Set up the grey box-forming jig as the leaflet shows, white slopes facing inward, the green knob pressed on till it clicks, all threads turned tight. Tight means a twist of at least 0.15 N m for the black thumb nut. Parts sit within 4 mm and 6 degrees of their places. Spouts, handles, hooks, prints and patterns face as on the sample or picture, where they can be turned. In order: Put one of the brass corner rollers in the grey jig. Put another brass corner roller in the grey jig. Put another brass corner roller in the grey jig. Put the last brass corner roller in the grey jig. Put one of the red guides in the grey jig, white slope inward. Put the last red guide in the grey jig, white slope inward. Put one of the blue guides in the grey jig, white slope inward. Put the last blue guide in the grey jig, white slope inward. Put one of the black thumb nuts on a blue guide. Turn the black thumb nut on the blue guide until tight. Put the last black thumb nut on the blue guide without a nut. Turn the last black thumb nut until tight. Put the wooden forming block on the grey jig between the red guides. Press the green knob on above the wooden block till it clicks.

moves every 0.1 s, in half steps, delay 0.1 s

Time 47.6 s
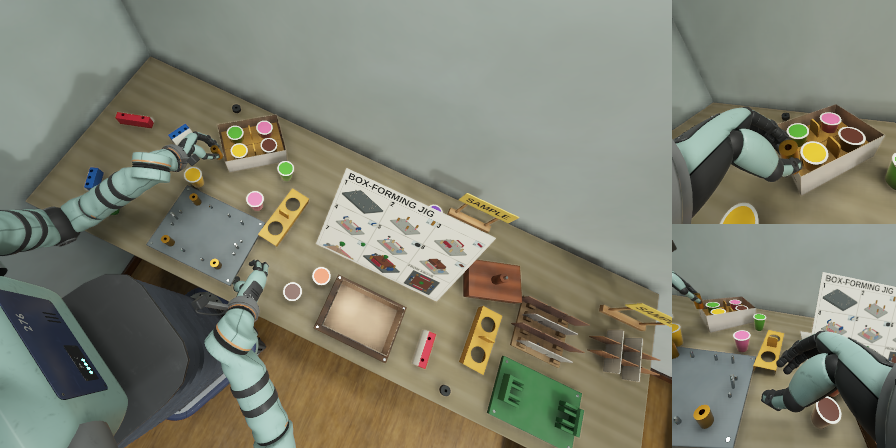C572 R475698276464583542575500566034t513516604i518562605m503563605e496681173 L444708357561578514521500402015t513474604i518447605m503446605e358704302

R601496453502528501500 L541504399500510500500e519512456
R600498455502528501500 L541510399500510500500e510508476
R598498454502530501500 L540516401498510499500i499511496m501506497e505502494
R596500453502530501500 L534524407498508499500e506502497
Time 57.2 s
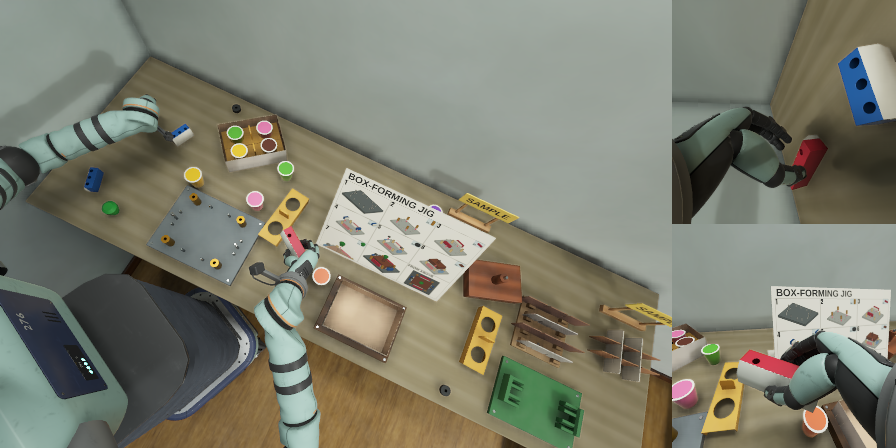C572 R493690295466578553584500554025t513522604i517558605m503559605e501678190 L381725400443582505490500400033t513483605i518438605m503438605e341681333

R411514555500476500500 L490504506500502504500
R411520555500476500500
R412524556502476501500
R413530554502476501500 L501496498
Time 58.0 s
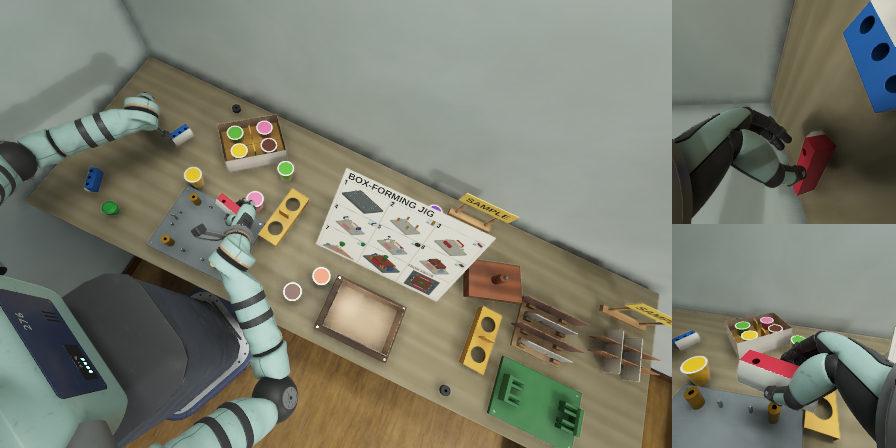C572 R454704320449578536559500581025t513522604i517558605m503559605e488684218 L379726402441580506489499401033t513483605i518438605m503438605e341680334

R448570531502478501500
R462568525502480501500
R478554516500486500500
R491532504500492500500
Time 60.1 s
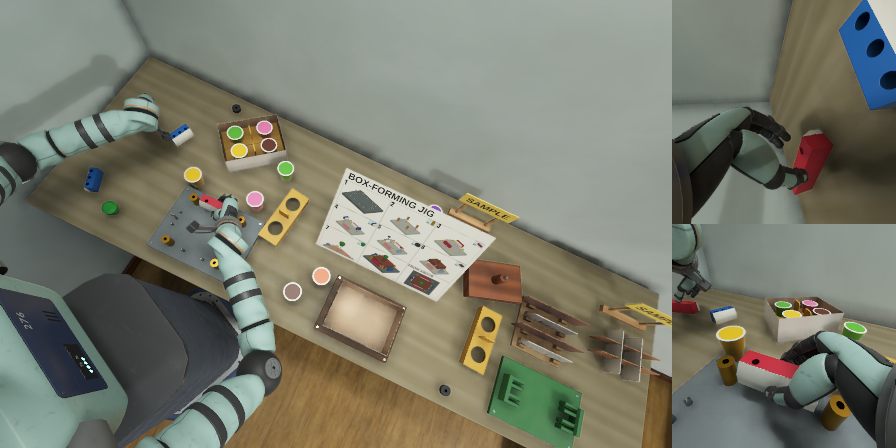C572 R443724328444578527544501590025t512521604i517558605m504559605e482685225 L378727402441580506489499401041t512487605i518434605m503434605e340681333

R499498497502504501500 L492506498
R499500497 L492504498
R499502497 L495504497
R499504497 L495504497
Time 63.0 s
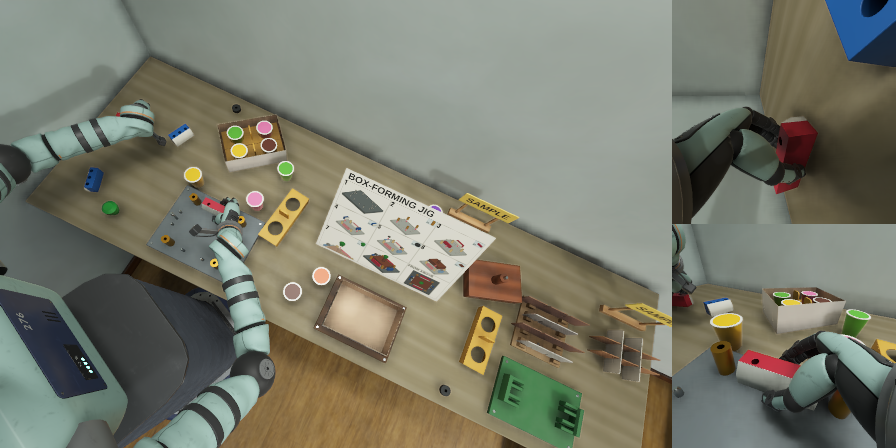C572 R443731328444577529546500589038t512514604i518564606m504565605e479688224 L372735402441580506489499401027t513480605i518441605m503441605e338681332

R498496499 L499492497t502479493i500513496m500506497
R499490497 L502488496i500514496m500507498
R501478498m500501501 L510478489502504501500
R502466496m500497500 L523464478503510499500
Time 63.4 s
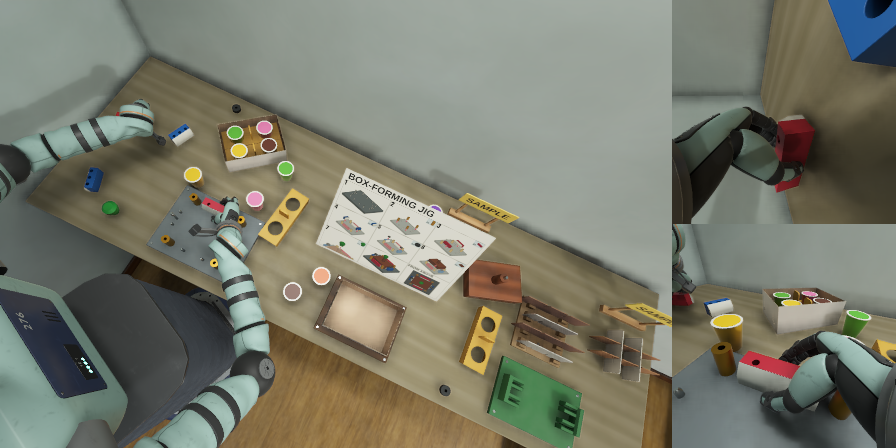C572 R443730328444577529546500589041t513514604i518564606m503569605e479688224 L372734402441580506489500401024t513478604i518441605m503441605e337681332

R506454488498502499500m500496500 L539454464500518500500e487492500
R516442477497504496500 L555448450500526500500
R528438463497508494500e533488475 L566444442500532500500
R545440444496510491500e542488459 L573444437500534500500
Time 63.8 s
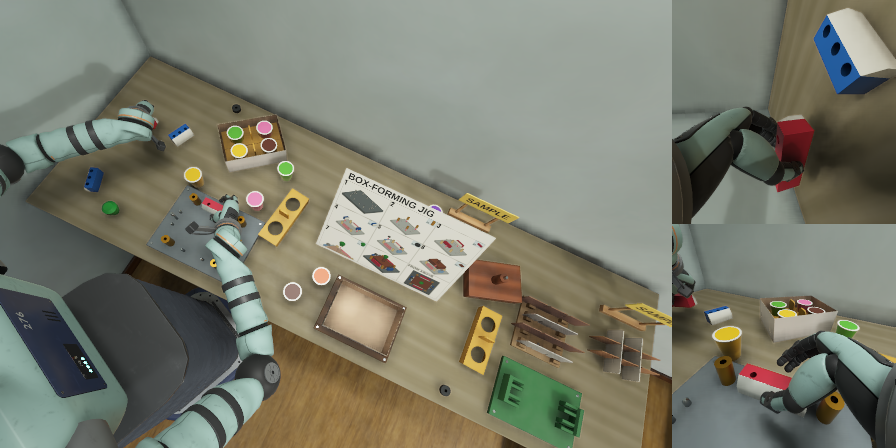C572 R445719325446579529548501588039t513514604i518564606m503566605e484686220 L382724394443580516473500404024t513478604i518441605m503441605e334680331

R557446433496512491500e545488447 L576448436500534500500
R564456425495512493500 L577450434499536502500
R566464420493512492500 L577452434499536502500
R567470418492514489500 L578456432500534500500
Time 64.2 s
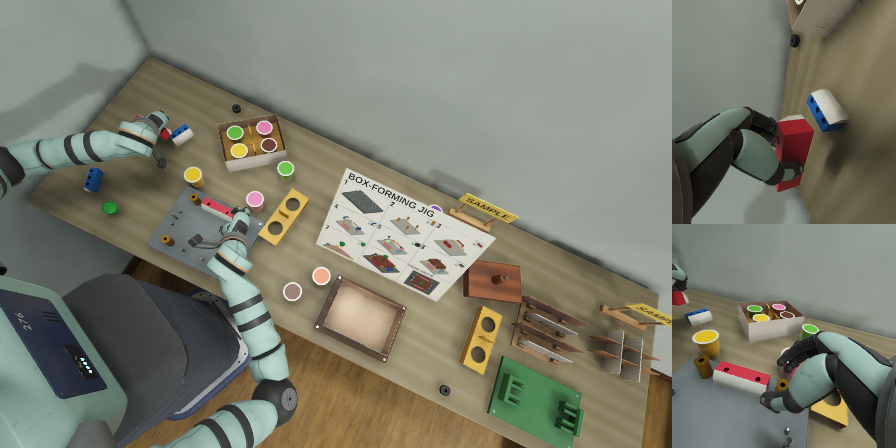C572 R458709310454583531556500583039t513514604i518564606m503565605e494683206 L399713380449580531448500414024t513478604i518441605m503441605e337682331

R566478420494514490500 L577462434500534500500e535508507
R562486424493512492500 L571470437498532499500e536504509
R551494436494508495500 L558480449498526499500
R535498458496506495500 L540488467500518500500
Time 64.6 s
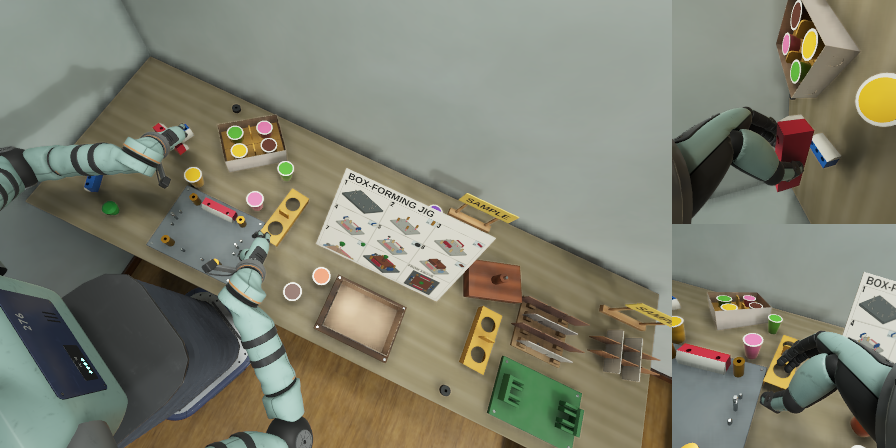C572 R472705293463588531564500577039t513514604i518564606m503565605e500679191 L415707367458580542429500430024t513478604i518441605m503441605e345684332

R519498476 L522494480500510500500
R507498490498502499500
hold
L498496499
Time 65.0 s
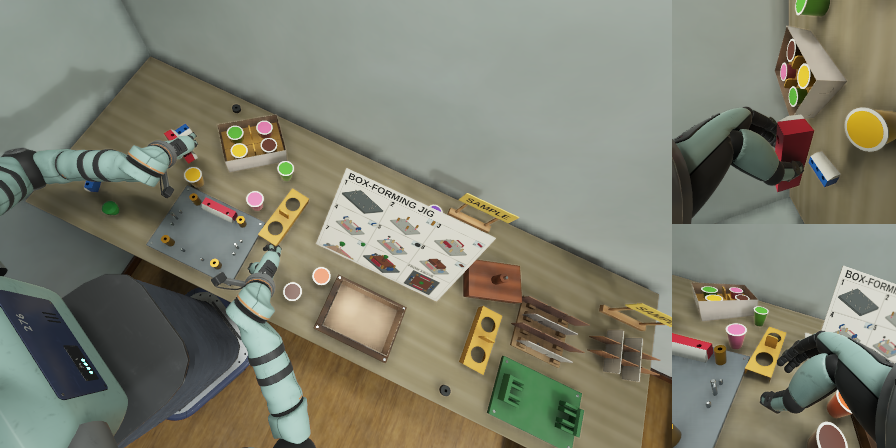C572 R476705289465589530566500575039t513514604i518564606m503565605e500678188 L420706364461580545424500435024t513478604i518441605m503441605e346684332

hold
hold
hold
B499494505
B497484513
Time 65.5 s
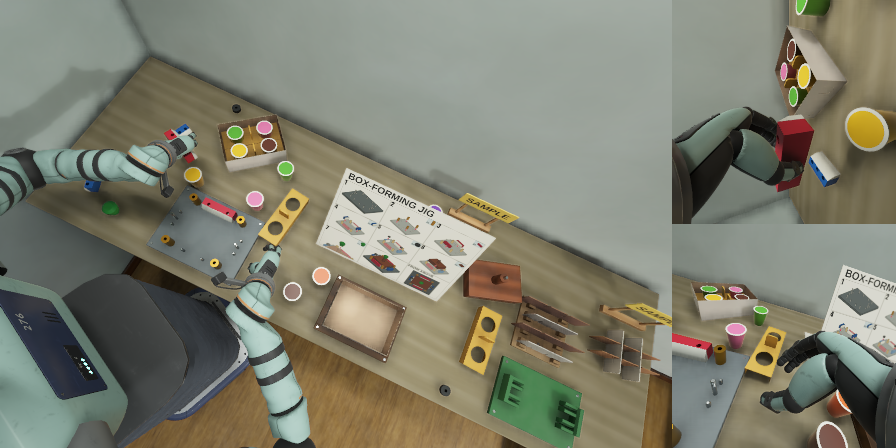C572 R476705289465589530566501575039t513514604i518564606m503565605e501678188 L419706364461580545425500434024t513478604i518441605m503441605e346684331

B494473522
Lt501481494m501507497 B492462530
B491453537
B489446542
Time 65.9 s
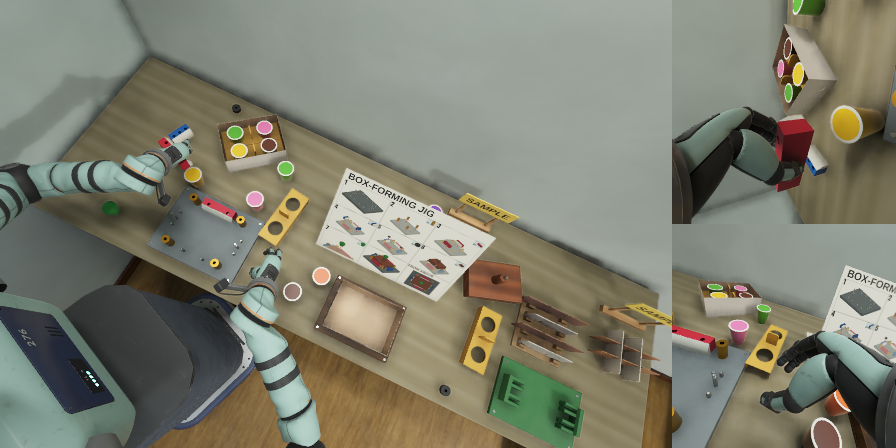C572 R478705283463589527560500580039t513514604i518564606m503565605e512678183 L416706354458581542430500429024t513478604i518441605m503441605e346685313

B488441546
B489438549
B489437551
B489437550
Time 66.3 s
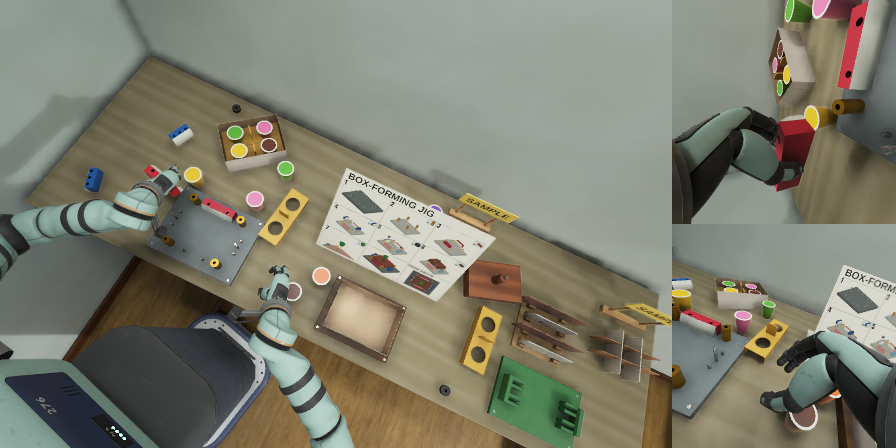C572 R483705272459589522548500588039t513514604i518564606m503565605e532678178 L411706332452580535441500419024t513478604i518441605m504441604e348684282

B489440547
B490446542
B491454537
B492463530
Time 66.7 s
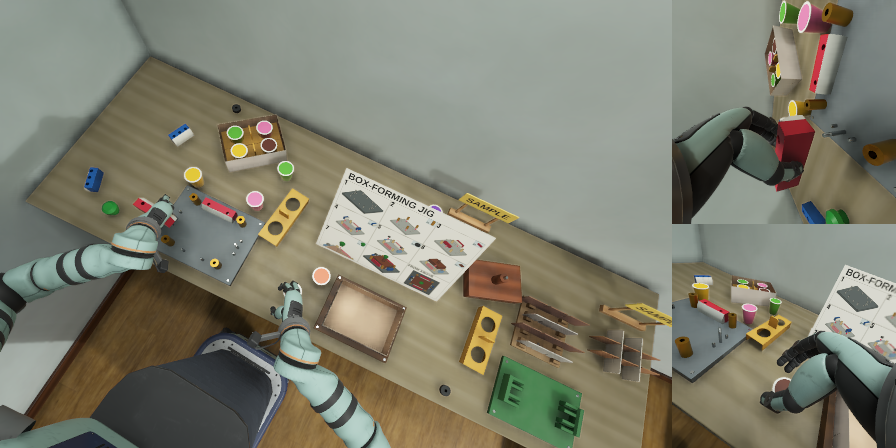C572 R491705262456589516535500594039t513514604i518564606m503565605e550678177 L411705312447580529452500412024t513478604i518441605m504441604e354684254

B494473522
B497484513
hold
hold
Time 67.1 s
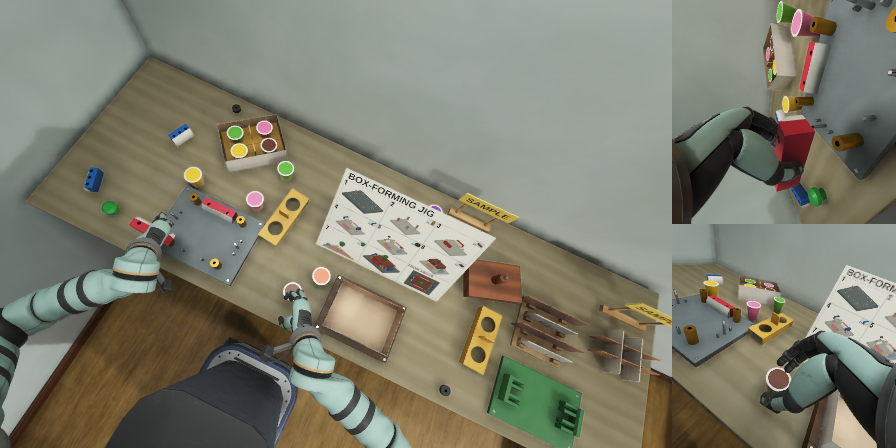C572 R494705258456589513529500596039t513514604i518564606m503565605e556678177 L411705304446580525458500409024t513478604i518441605m504441604e357684245

hold
hold
hold
hold
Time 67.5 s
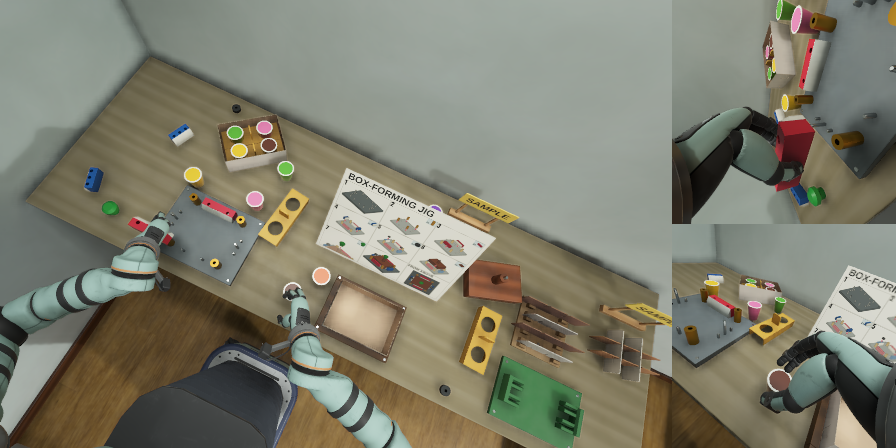C572 R493705259456589513530501596039t513514604i518564606m503565605e556678176 L410706305446580525458500409024t513478604i518441605m504441604e357684246

hold
hold
hold
L507500495
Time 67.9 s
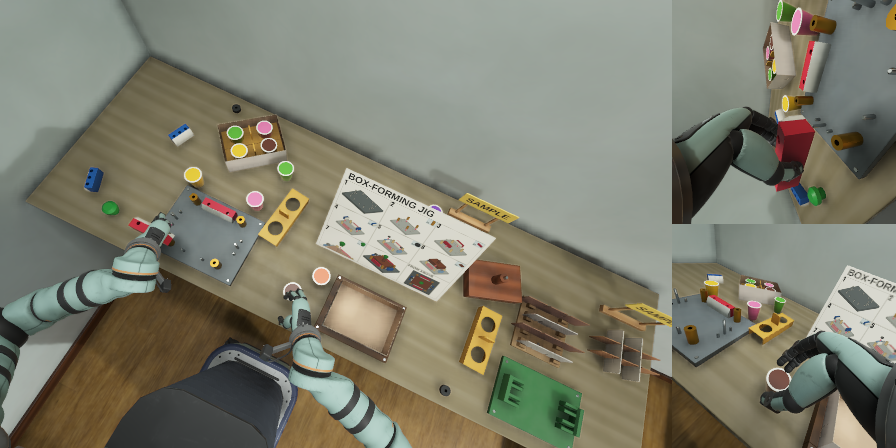C572 R493705259456589513530501596039t513514604i518564606m503565605e556678176 L411706304446580525458500409024t513478604i518441605m504441604e357684246

L520502488
L535510480
L547520475
L553534471
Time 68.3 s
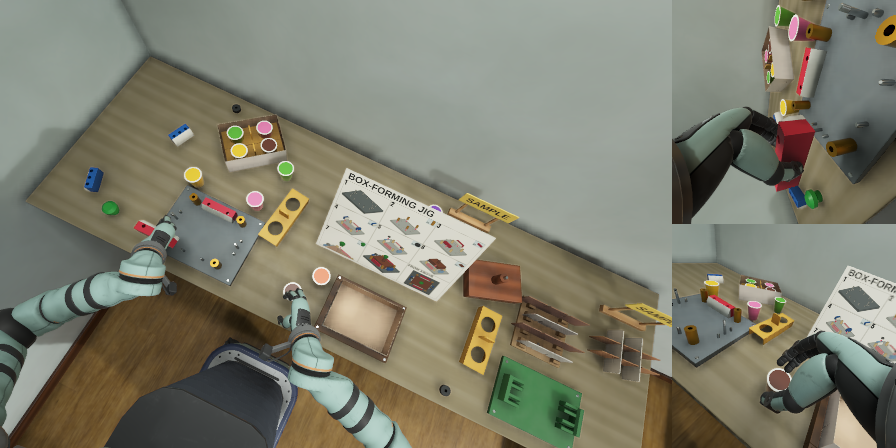C572 R493705259456589513530501596039t513514604i518564606m503565605e556678176 L416708301446580525458500409024t512478604i518441605m504441604e363689245

L553544471
L543548477e530514498
L532548483e518506500
L517536489
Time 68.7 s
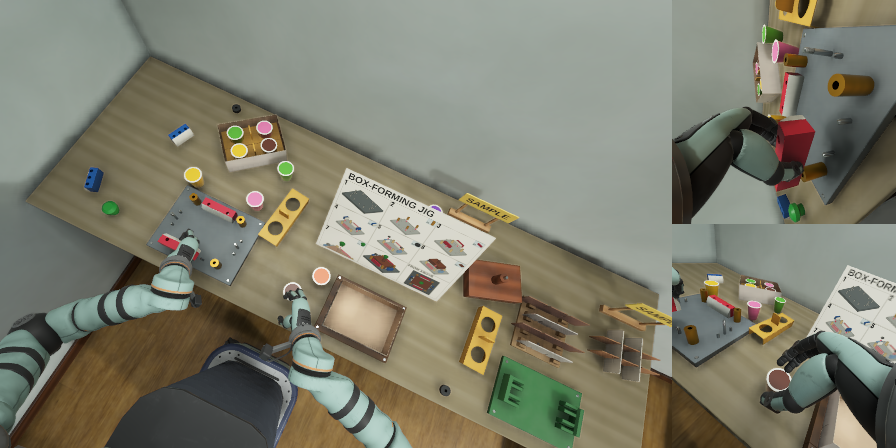C572 R493705259456589513530501596039t513514604i518564606m503565605e556678176 L427718296446580525458500409024t512478604i518441605m504441604e370693243

L507522495t503481494i499514496m500507498
L501510498
hold
L499496497
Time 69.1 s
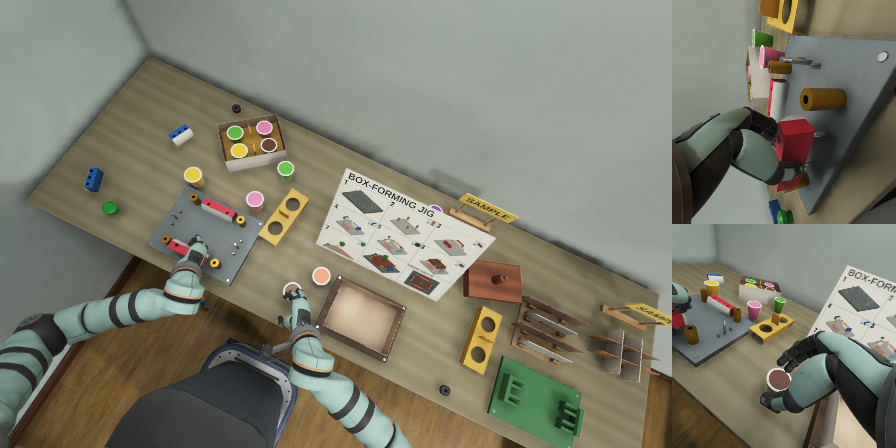C572 R493705259456589513530501596039t513514604i518564606m503565605e556678176 L428723295446580525458500409024t513478604i518441605m504441604e371693243

hold
hold
L499500497505502503500
L500504496508504506500
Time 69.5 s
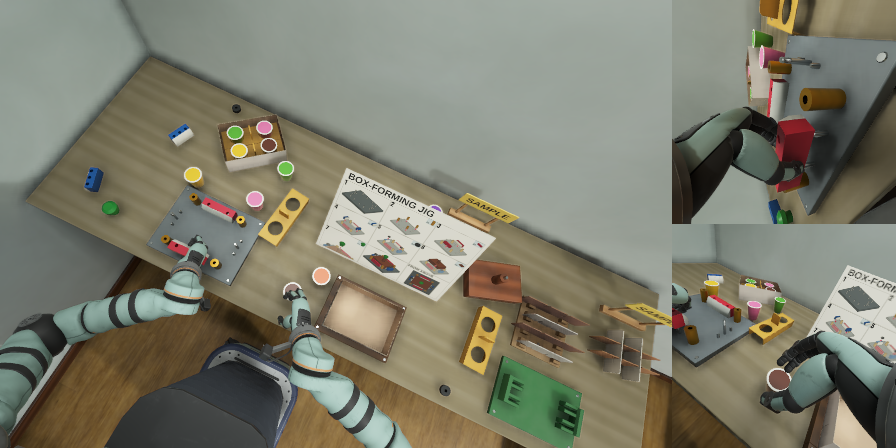C572 R493705259456589513530501596039t513514604i518564606m503565605e556678176 L428724295445579527457501410024t514478604i518441605m504441605e370693243

L500506496506504505500
L499506497
L499508497
L498508499t501481494
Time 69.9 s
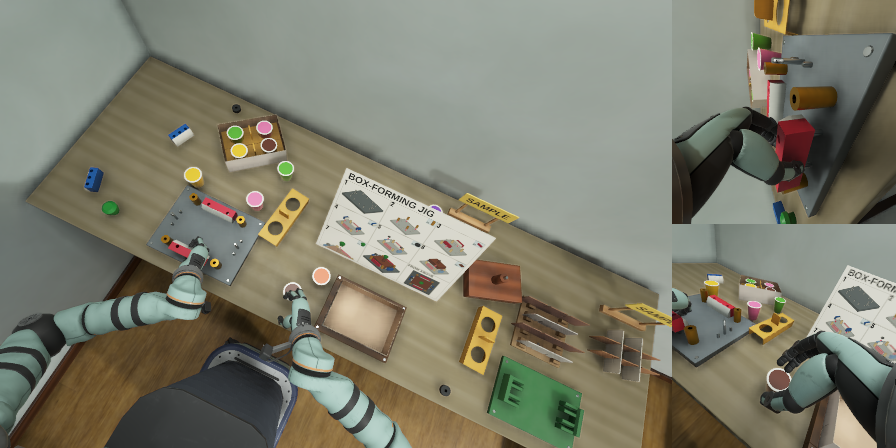C572 R493705259456589513530501596039t513514604i518564606m503565605e556678176 L428726295444577530455502411024t514478604i518441605m504441605e370693243

L498508499
L499508497
L501508498
L501508498
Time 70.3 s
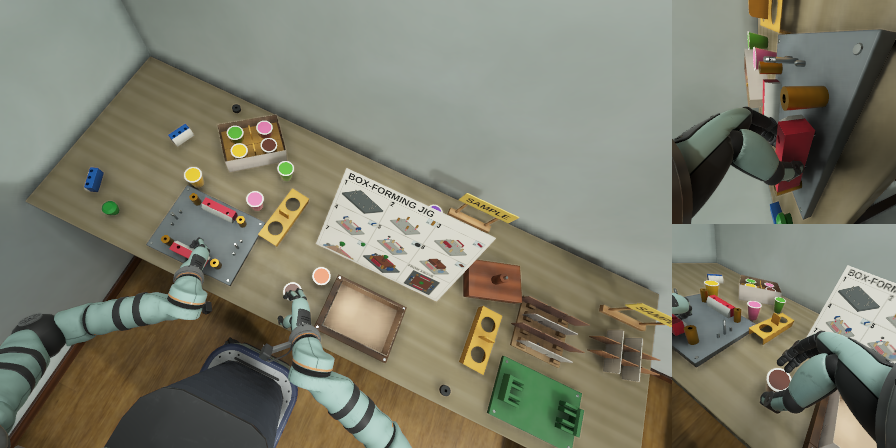C572 R493705259456589513530501596039t513514604i518564606m503565605e556678176 L428728295444577530455502411024t513478604i518441605m504441605e370693243

L499508497
L499508497
L500508500
L501504498
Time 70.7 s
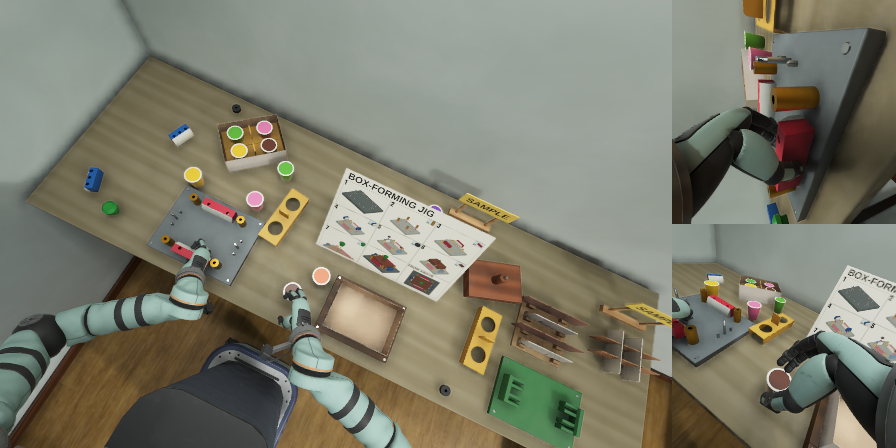C572 R493705259456589513530501596039t513514604i518564606m503565605e556678176 L428731295444577530455502410024t513478604i518441605m504441605e370693243

hold
L499498497
hold
Ri500501500 Lt501484496i499512497m500506498
Lt500493498i500505499m500503499
L498498499500498500500t500501500i500499500m500499500
L498498499500496500500
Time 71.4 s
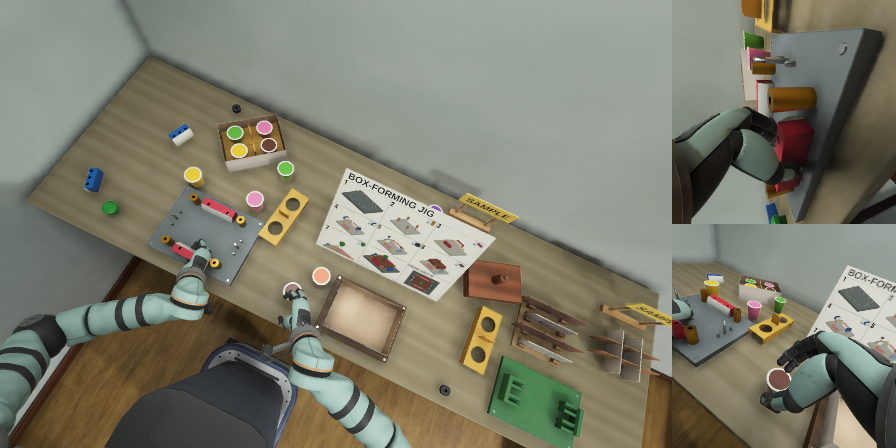C572 R493705259456589513530501596039t513514604i518565606m503565605e556678176 L428731295444577530456502410025t513479604i518441605m503441605e370693242

Lt500501500i500498500m500498500
L501498498500498500500t500502500i500498500m500498500
L500498500500496500500t500505500i500495500m500495500
R508496493 L498494499t500512500i500490500m500490500
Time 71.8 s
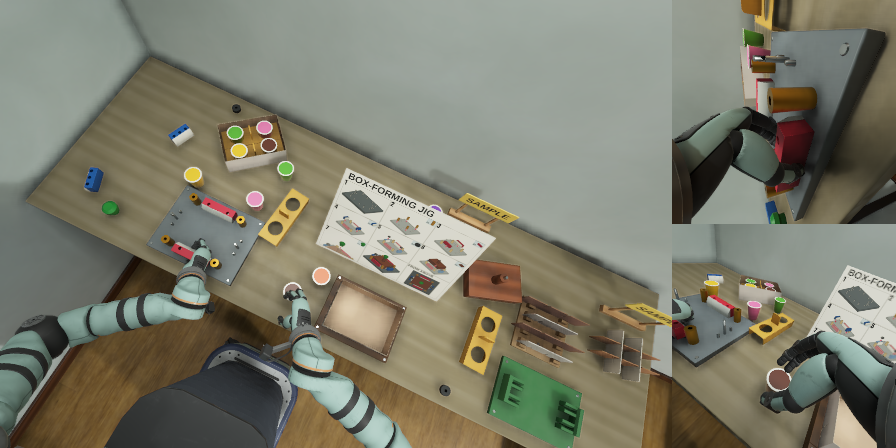C572 R493705259456589513530501596039t513514604i518565606m503565605e556678176 L428731295443577528458502409030t512481604i518438605m503439605e372694242

R520496488499502497500 L499488497t500515500i500486500m500485500
R541496478498506495500 L499478497t500516500i500486500m500485500e498496508
R564496468498508495500 L498468499i500491500m500491500
R579496460499508493500 L493458505
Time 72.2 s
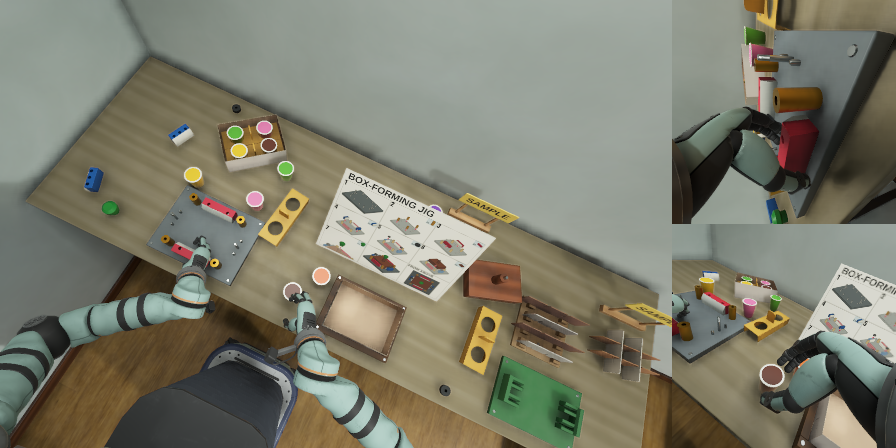C572 R500705255458590514532501595039t513514604i518565606m503565605e561675170 L428728295443578528459502409062t512497605i518423605m503423605e371694243

R587498457497510492500 L482450513
R592498457496510491500 L461452527500498500500
R590500457496510491500 L445458541500494500500e464472517
R590502457496512491500 L430466552500490500500e459466522
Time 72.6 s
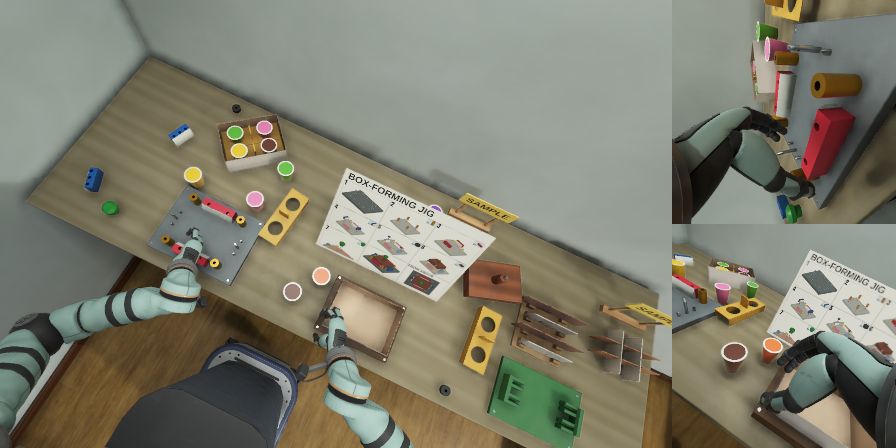C572 R520705246465592515539500592039t513514604i518565606m503565605e569665154 L422719300443578527460502409068t512501604i518421605m503421605e366690245

R590502457496512491500 L423476557500488500500e459462519
R591504455496510491500 L421484561499488502500e460462517
R593504456496510491500 L419486561499488502500e462460516
R591508455496512491500 L419492561500488500500e463460515
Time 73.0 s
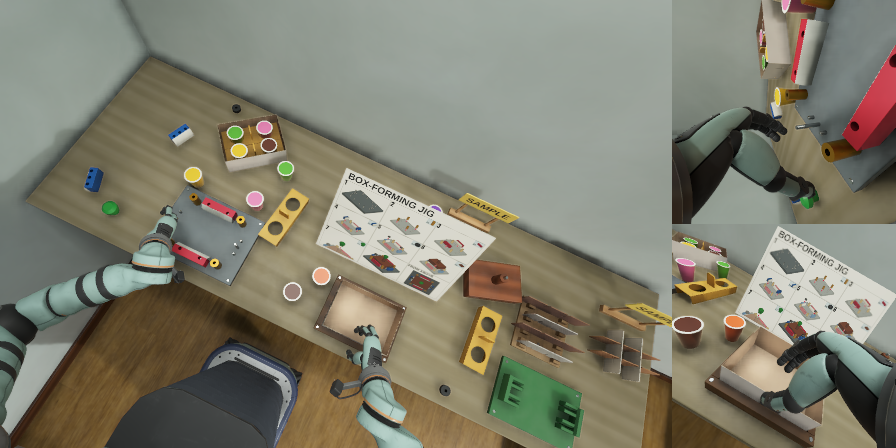C572 R540707236472595514547501588039t513514604i518565606m503565605e572653140 L406714313440578521468501405068t512501604i518421605m503421605e357681249

R590510457496512491500 L419494561500488500500e470462514
R589514458496510491500 L419498561500488500500e477464513
R587518457496510491500 L420502562500488500500e482468513
R579524460496510491500 L420504562500488500500e488472514
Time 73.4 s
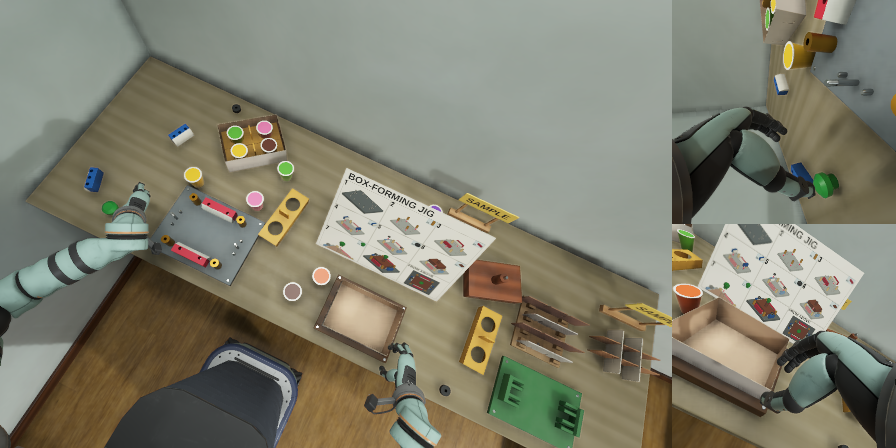C572 R560710227479597513554500584039t513514604i518565606m503565605e573642132 L388714327439578515477500403068t512501604i518421605m503421605e351673252

R569528466495510493500 L420510560500488500500e494476515
R550524477497508494500 L422516559500488500500e502480517
R529518483497504496500 L423524557500488500500
R512510490 L432530553502488501500
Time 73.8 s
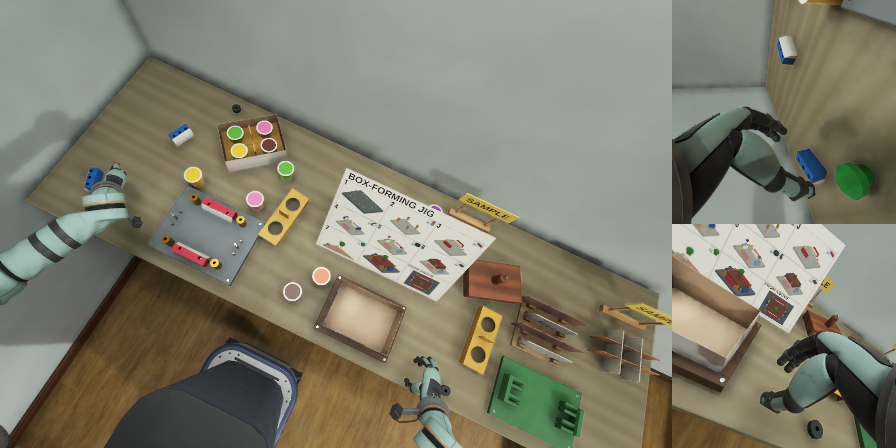C572 R574716220484598512559500581039t513514604i518565606m503565605e572641129 L370717341438578508487500401068t512501604i518421605m503421605e352669256

R502502496 L444536543502490501500
L461532527500494500500
L479524514500496500500
L491512504
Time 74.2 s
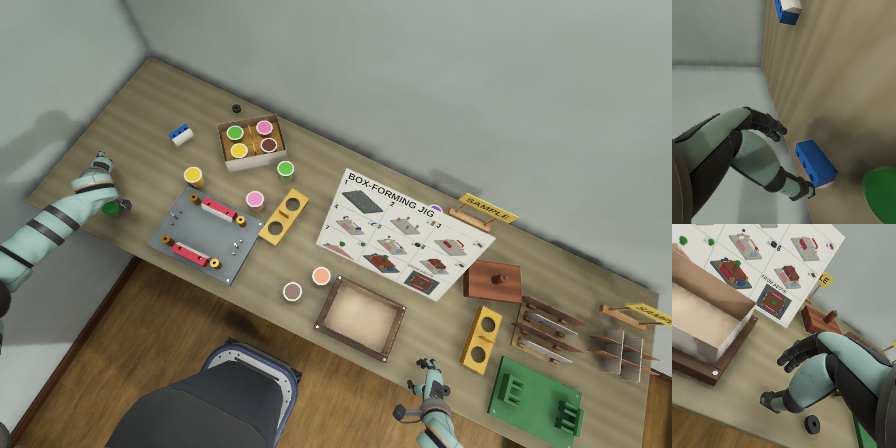C572 R575717220484598511559501581039t513514604i518565606m503565605e572641129 L360725349437578503494499400068t512501604i518421605m503421605e357670259

hold
hold
hold
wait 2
L500500500
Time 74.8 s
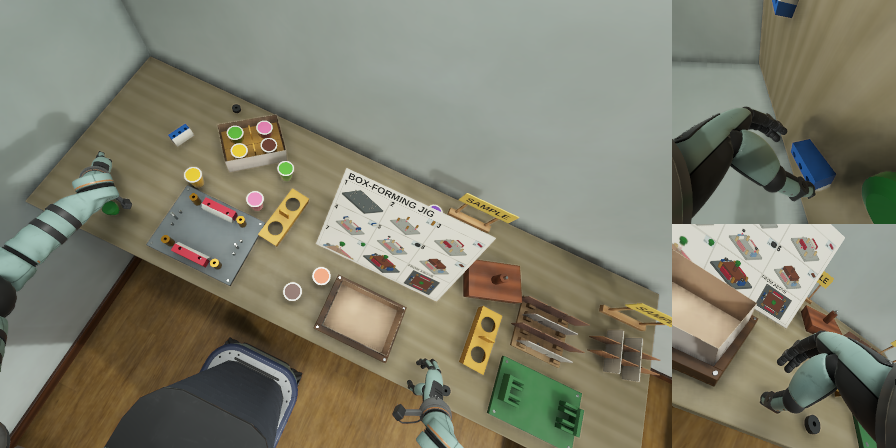C572 R575717220484598511559500581039t513514604i518565606m503565605e572641129 L359726350437577503494500400068t512501604i518421605m503421605e357670259

R498498499
hold
R498496499
hold
hold
